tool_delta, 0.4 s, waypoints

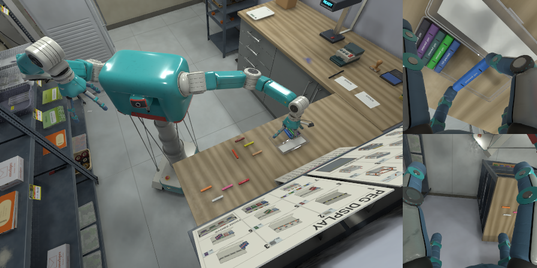R -462 526 507, 0 100 0, 97 0 -26, 126, tips 0 -73 123, 72 0 123, 0 72 123, -72 0 123. L 404 977 640, 2 100 -7, 31 -7 -95, 56, tips 0 35 123, 86 0 117, 0 -35 123, -86 0 117. Base. Camera 1027, -7 83 56, 100 8 0

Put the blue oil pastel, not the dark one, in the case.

R499499500500500500500 L520488502500501487485t500495499i503500498m500508498r500500500 B499500501
